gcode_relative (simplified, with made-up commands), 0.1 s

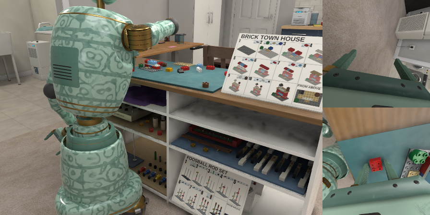R 434 61 813, 0 -1 -100, 100 -5 0, 43. L 18 392 361, -43 63 -64, -4 70 72, 110. Base. Camera -809 -924 1148, 80 49 -36, 52 -85 -1

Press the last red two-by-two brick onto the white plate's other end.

T1 G91 G1 X0.0 Y0.3 Z0.3 A0.0 B0.0 C0.0 S3.3
